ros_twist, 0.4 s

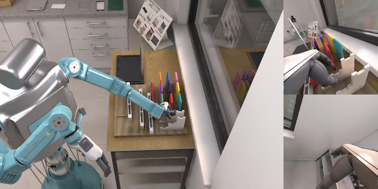R 538 -73 580, 0 0 -100, 100 0 0, 96, tips 15 -12 123, 21 106 124, 4 106 125. L 456 586 118, 33 26 -91, 64 -77 1, 33, tips 15 -23 124, 21 -70 125, 4 -70 125. Base. Camera 957 -337 1466, -41 52 -75, 79 61 0

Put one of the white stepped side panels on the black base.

right_twist: {linear: {x: 0.000, y: 0.000, z: 0.000}, angular: {x: 0.00, y: 0.00, z: 0.00}}
right_gripper: {position: 0.096}
right_thumb: {thumb_x: 0.000, thumb_y: 0.000, thumb_z: 0.000}
right_index: {index_x: 0.000, index_y: 0.000, index_z: 0.000}
right_middle: {middle_x: 0.000, middle_y: 0.000, middle_z: 0.000}
left_twist: {linear: {x: 0.002, y: 0.005, z: -0.013}, angular: {x: 0.00, y: 0.00, z: 0.00}}
left_gripper: {position: 0.026}
left_thumb: {thumb_x: 0.000, thumb_y: -0.014, thumb_z: 0.000}
left_index: {index_x: 0.000, index_y: 0.013, index_z: 0.000}
left_middle: {middle_x: 0.000, middle_y: 0.014, middle_z: 0.000}
cmd_vel: {linear: {x: 0.000, y: 0.000}, angular: {z: 0.000}}
